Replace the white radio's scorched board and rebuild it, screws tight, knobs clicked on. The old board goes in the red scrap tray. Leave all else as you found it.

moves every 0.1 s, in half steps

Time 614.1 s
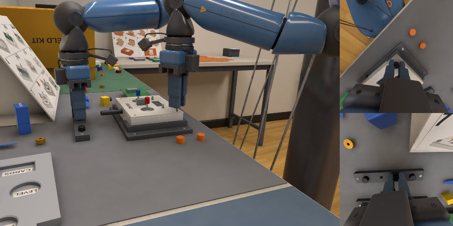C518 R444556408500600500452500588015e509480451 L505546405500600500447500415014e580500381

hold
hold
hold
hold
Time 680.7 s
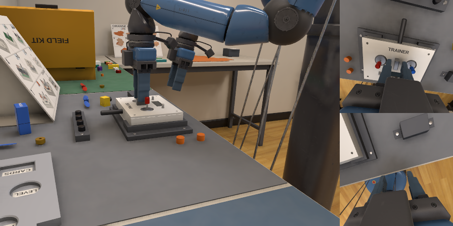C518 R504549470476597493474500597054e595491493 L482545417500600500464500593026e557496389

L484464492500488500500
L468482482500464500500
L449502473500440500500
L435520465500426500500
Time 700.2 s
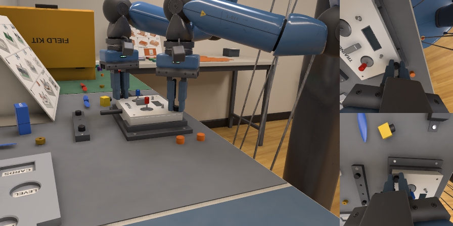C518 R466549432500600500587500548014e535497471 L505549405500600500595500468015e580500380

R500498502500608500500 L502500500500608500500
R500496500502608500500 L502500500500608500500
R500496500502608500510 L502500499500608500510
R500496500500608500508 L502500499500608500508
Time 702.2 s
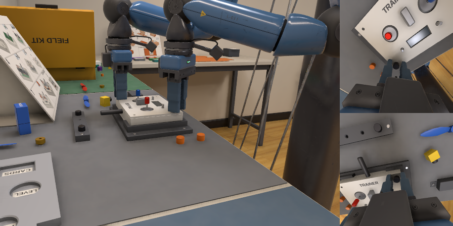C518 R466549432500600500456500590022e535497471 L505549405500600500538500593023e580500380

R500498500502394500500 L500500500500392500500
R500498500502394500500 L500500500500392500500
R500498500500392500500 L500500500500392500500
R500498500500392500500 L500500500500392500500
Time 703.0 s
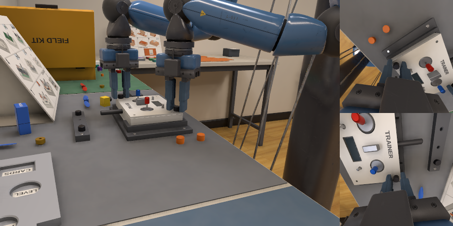C518 R466549432500600500414500449022e535497471 L505549405500600500405500530023e580500380

R502500500500392500500 L500500500500392500500
R500500500500392500500 L500500500500392500500
R500500500500392500485 L502500500500392500485
R500500500500392500500 L502500500500392500500
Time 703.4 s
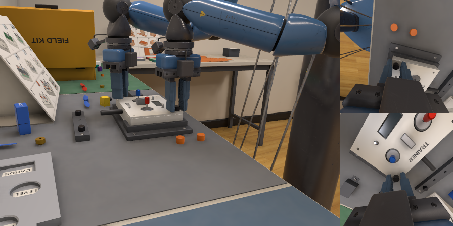C518 R466549432500600500480500402022e535497471 L505549405500600500414500449023e580500380

R500500500500400500500 L500498500500400500500
R500498500500438500500 L500498500500438500500
hold
hold
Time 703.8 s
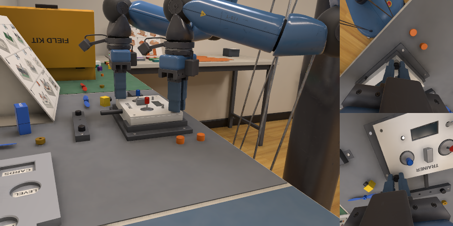C518 R466549432500600500528500404014e535497471 L505549405500600500447500415014e580500380

L500498500500500500500
hold
hold
R502498500500546500500 L500498500500546500500
R502498500500592500500 L500498500500592500500
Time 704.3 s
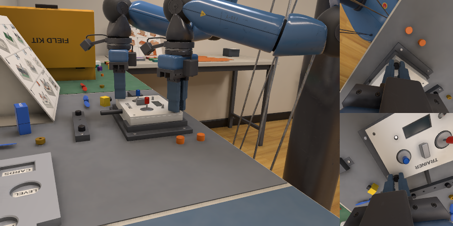C518 R466549432500600500503500400014e535497471 L505549405500600500428500430014e580500380

R500498500500606500500 L500498502500606500500
R500498500500606500500 L500498502500608500500
R502498500500608500500 L500498500500608500500
R502498500500608500500 L500498500500608500500
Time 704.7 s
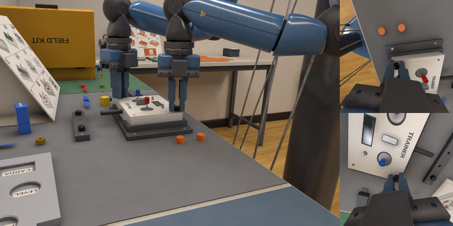C518 R466549432500600500429500430014e535497471 L505549405500600500400500506014e580500380

R502498499500608500500 L500498500500608500500
R500498498500608500500 L502498500500608500500
R500498498500608500500 L502498500500608498500
R500498500500608500500 L500498500500606498500
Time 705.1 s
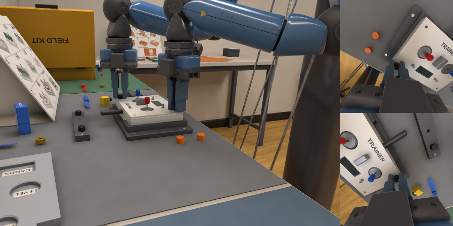C518 R466549432500600500400500495014e535497471 L505549405500600500429500571014e580500380

R500498500500606500500 L500498500500606500500
R500498500500606500500 L500500500500608500500
R500498500500608500500 L502498500500608500500
R500498500500608500500 L502498500500608500500
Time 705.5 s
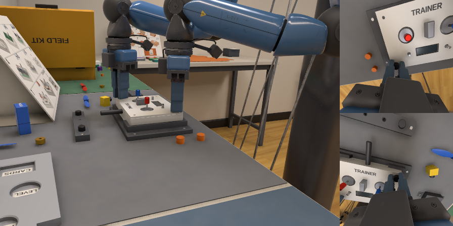C518 R466549432500600500436500577014e535497471 L505549405500600500514500599014e580500380

R500498500500608500500 L502498500500608500500
R500498500500608500500 L500498498500608500500
R500498502500608500500 L500498498500608500500
R500498502500608500500 L502498500498608500500
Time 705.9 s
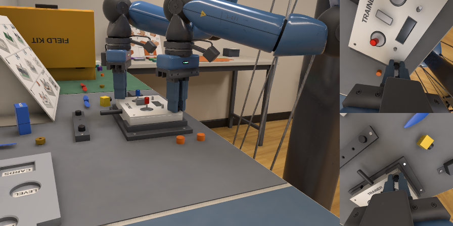C518 R466549432500600500514500599014e535497471 L505549405500600500583500556014e581500380

R500498502502608500500 L502498500498608500500
R500498502502608500500 L502498500500608500500
R500498502502608500500 L502498499500606500500
R500498502502608500500 L502498499500608500500
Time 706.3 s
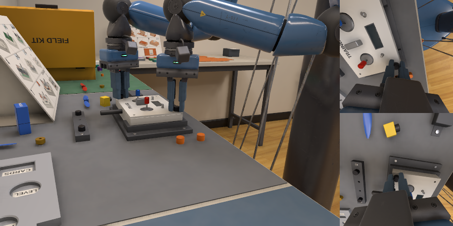C518 R466549432500600500582500557014e535497471 L505549405500600500597500477015e580500380

R500498502502608500500 L502498499500608500500
R500498502502608500500 L502498500500606500500
R500498502502606500500 L500498500500606500500
R500498500502608500510 L500498500500608500510
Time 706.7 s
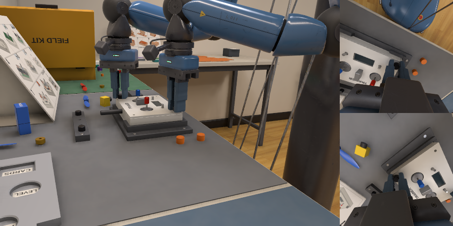C518 R466549432500600500599500488015e535497471 L505549405500600500558500419015e580500380

R500498500500608500508 L502498500500608500508
R500498500500592502500 L502498500500592500500
R500498500502516500500 L500498500500516500500
R500498500500434500500 L500498500500434500500
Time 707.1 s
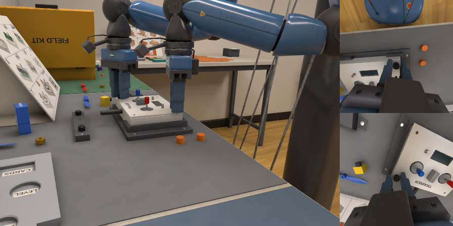C518 R466549432500600500585500447023e535497471 L505549405500600500518500402023e580500380

R502498500500398500500 L500500500500400500500
R502500500500392500500 L500500500500394500500
R500500500500392500500 L500500500500392500500
R500500500500392500500 L500500500500392500500
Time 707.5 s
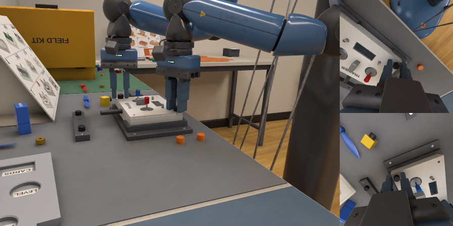C518 R466549432500600500597500526023e535497471 L505549405500600500584500446023e580500380

R500500500500392500500 L502500500500392500500
R500500500500392500500 L502498500498392500500
R502500500500392500500 L500498500498392500500
R502498500500394498500 L500500500500392500500
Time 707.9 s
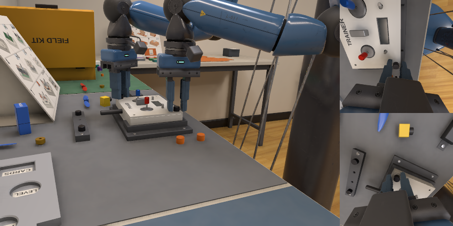C518 R466549432500600500546500589023e535497471 L505549405500600500597500525023e580500380

R500498500500394498500 L500500500500392500500
R500500500500392500500 L500500500500392500500
R500500500500392500500 L500500500500392500500
R500500500500392500500 L500498500500394500500
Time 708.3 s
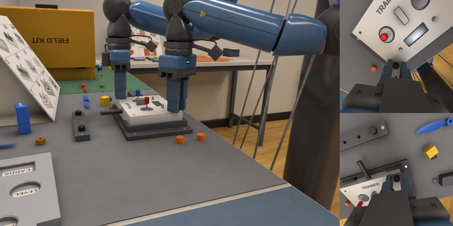C518 R466549432500600500466500594023e535497471 L505549405500600500547500589023e580500380

R500498500500392500500 L500498500500394500500
R500498500500394500500 L500500500500392500500
R500500500500394500500 L500500500500392500500
R500500500500392500500 L500500500500392500500
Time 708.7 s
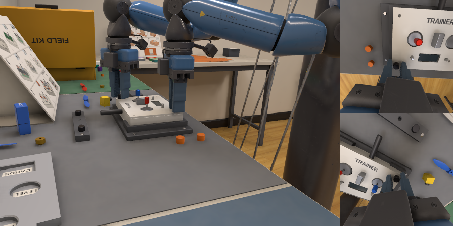C518 R466549432500600500408500539023e535497471 L505549405500600500467500594023e580500380

R500500500500392500500 L500498500500392500500
R500500500500392500500 L500498500500392500500
R500500500500392500500 L500500500500394502500
R500498500500392500500 L502500500500392502500
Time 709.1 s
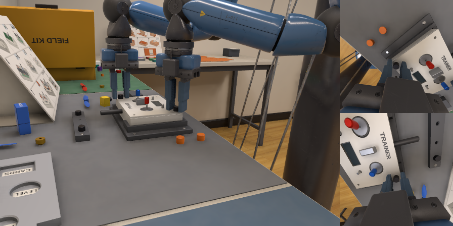C518 R466549432500600500409500458023e535497471 L505549405500600500408500539023e580500380

R500498500500392500500 L502500500500392500500
R500498500500392500500 L500500500500392500500
R502500500500392500500 L500500500500392500500
R500500500500394500485 L500500500500394500485
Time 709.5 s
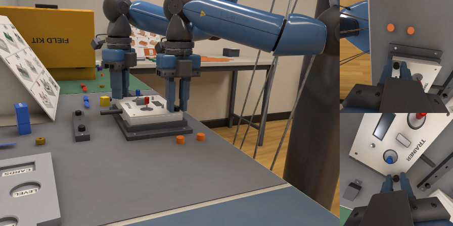C518 R466549432500600500470500405023e535497471 L505549405500600500409500458023e580500380

R500500500500394500500 L500498500500392500500
R500500500500400500500 L500498500500400500500
R502500500500438500500 L500500500500438500500
R502500500500478500500
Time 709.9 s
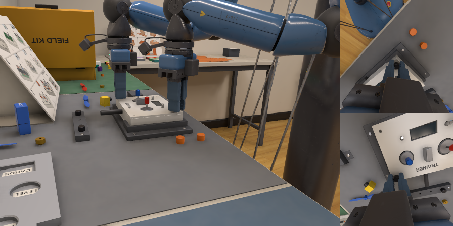C518 R466549432500600500527500404015e535497471 L505549405500600500447500415015e580500380

hold
L500500500500500500500
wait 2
R500500500500546500500 L500500500500546500500
R500500500500592500500 L500500500500592500500
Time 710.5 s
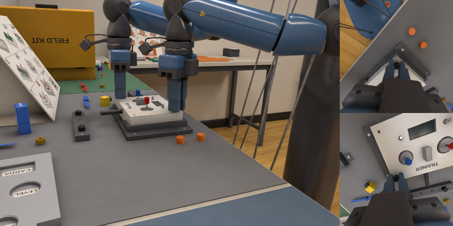C518 R466549432500600500514500401015e535497471 L505549405500600500436500424014e580500380

R500500500500606500500 L500500500500606500500
R500498500500608500500 L500500500500608500500
R500498500500608500500 L500500500500608500500
R500498500500608500500 L500500500500608500500
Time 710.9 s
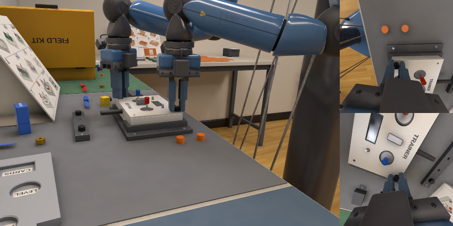C518 R466549432500600500437500423015e535497471 L505549405500600500400500495014e580500380

R500498500500608500500 L500500500500608500500
R500498498500608500500 L500500500500606500500
R500498498500608500500 L500500500500606500500
R500498500500608500500 L502500500500608500500
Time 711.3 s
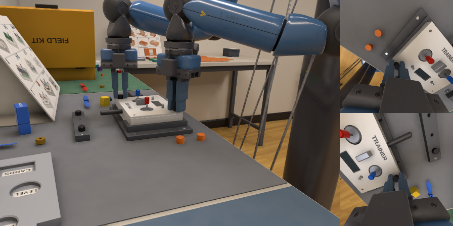C518 R466549432500600500400500495015e535497471 L505549405500600500429500570014e580500380

R500498500500606500500 L502500500500608500500
R500498500500606500500 L502500500500608498500
R500498500500608500500 L500500500500608498500
R500498500502608500500 L500500500500608500500
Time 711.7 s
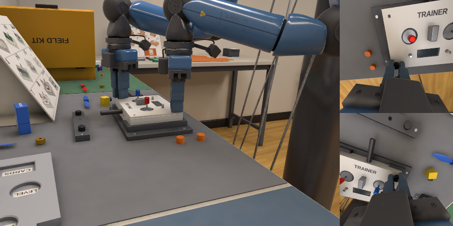C518 R466549432500600500428500570015e535497471 L505549405500600500504500600015e580500380

R500498500502608500500 L500500500500608500500
R500498500500608500500 L500500498500608500500
R500498500500608500500 L500500498500608500500
R500498500500608500500 L502500500500608500500
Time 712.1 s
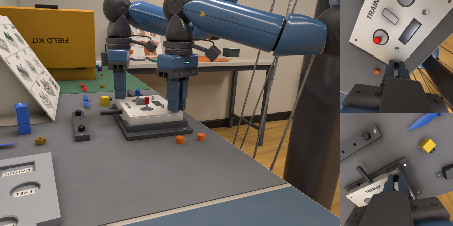C518 R466549432500600500503500600015e535497471 L505549405500600500577500564014e580500380

R500498500500608500500 L502500500500606500500
R500498502500608500500 L502500500500606500500
R500498502502608500500 L502498500500608500500
R500498500502608500500 L502498500500608500500
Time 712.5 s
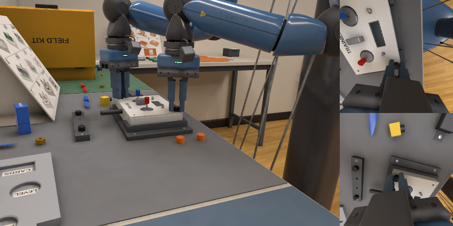C518 R466549432500600500576500565015e535497471 L505549405500600500599500487014e580500380

R500498500500606500500 L500498498500608500500
R500498500500606500500 L500498498500608500500
R500498502502608500500 L502498500500608500500
R500498502502608500510 L502498500500608500510
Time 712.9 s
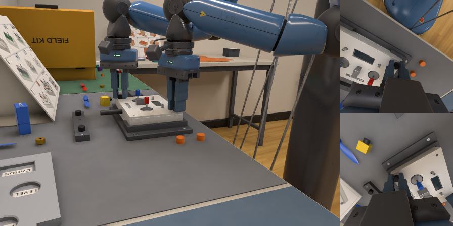C518 R466549432500600500599500488015e535497471 L505549405500600500558500418014e580500380

R500498500502608500508 L502498500500608500508
R500498500500592502500 L500498500500592500500
R500498500500516502500 L500498500500516500500
R502500500500434500500 L500498500500434500500
